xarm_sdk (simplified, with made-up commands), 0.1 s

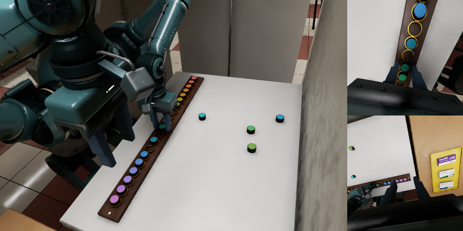R 400 -311 280, 0 0 -100, 0 -100 0, 44. L 288 -15 33, 0 0 -100, -100 0 0, 32. Base. Camera 607 -492 532, -38 67 -63, 91 40 -12
right.set_servo_cartesian([399.7, -310.9, 280.1, 180.0, 0.0, 0.0])
right.set_gripper_position(338)
left.set_servo_cartesian([288.3, -15.3, 32.7, 179.9, -0.1, -90.0])
left.set_gripper_position(250)
base.move(0.0, 0.0, 0.0)

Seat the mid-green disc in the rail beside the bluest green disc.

right.set_servo_cartesian([399.4, -310.9, 280.1, 180.0, 0.0, 0.0])
left.set_servo_cartesian([288.9, -14.5, 36.7, 180.0, -0.1, -90.0])
left.set_gripper_position(343)
base.move(-0.2, 0.1, 0.0)
